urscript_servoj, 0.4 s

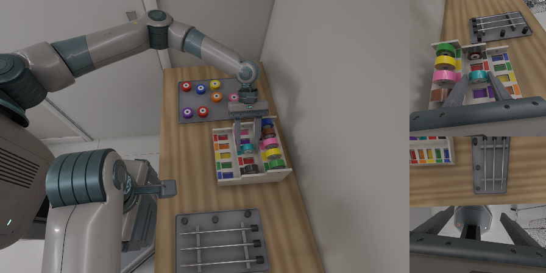R joints 98 17 -79 119 -77 98 -77, 443 -5 1061, 0 0 -100, 0 -100 0, 128. L joints 78 52 -87 79 120 -60 -65, 699 270 896, 11 -63 -77, -98 -18 0, 55. Torso joints 689. Base. Camera 600 -58 1556, -8 47 -88, 99 11 -3
servoj([1.7095, 0.3029, -1.3779, 2.0797, -1.3411, 1.7095, -1.3358]) # right
rq_move(0) # right
servoj([1.3638, 0.9055, -1.5200, 1.3791, 2.0902, -1.0546, -1.1261]) # left
rq_move(144) # left
set_torso([0.689])
set_base([0.000, 0.000, 0.0000])

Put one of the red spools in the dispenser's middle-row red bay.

servoj([1.7089, 0.3025, -1.3785, 2.0794, -1.3420, 1.7092, -1.3359]) # right
servoj([1.4711, 0.9653, -1.4798, 1.3525, 2.2001, -1.3111, -1.2580]) # left
rq_move(134) # left
